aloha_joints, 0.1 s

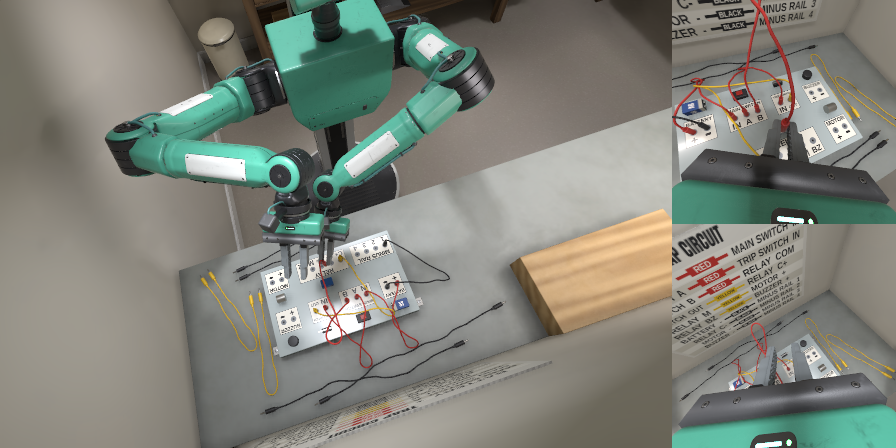R joints 126 41 -102 101 -106 89 79, 673 -256 379, 65 -27 -71, -39 -92 0, 22. L joints 120 -5 -117 96 -115 48 89, 597 -200 163, 63 -33 -70, -50 -87 -4, 11. Torso joints 553. Base. Camera 881 -170 1033, -39 3 -92, 30 95 -10
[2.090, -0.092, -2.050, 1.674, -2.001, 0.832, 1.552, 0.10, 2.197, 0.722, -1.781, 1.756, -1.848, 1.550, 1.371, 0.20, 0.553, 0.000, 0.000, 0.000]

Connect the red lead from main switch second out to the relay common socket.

[2.038, -0.100, -2.059, 1.762, -2.234, 0.880, 1.784, 0.00, 2.196, 0.722, -1.782, 1.755, -1.849, 1.549, 1.371, 0.20, 0.553, 0.000, 0.000, 0.000]
